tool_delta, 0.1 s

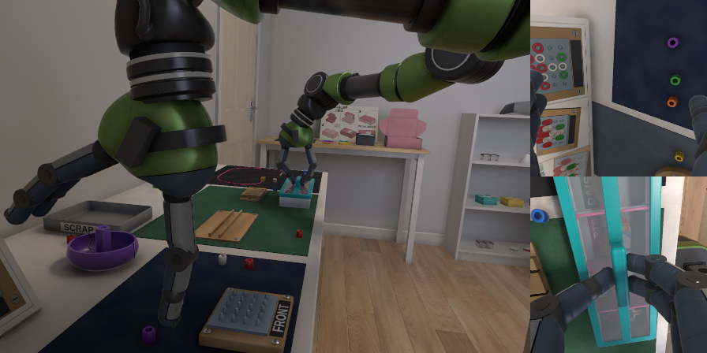R 95 186 952, 9 100 -1, 98 -9 -17, 5, tips 0 -10 143, 12 12 146, -12 12 146. L -132 128 288, -49 87 11, 84 50 -19, 126, tips 0 75 145, 12 -74 147, -12 -74 147. Base. Camera 233, 1 19 98, 100 -4 0

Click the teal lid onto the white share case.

R499501504499499500495t500528483i500474487m500472486 L502499500500500500500 B500500500
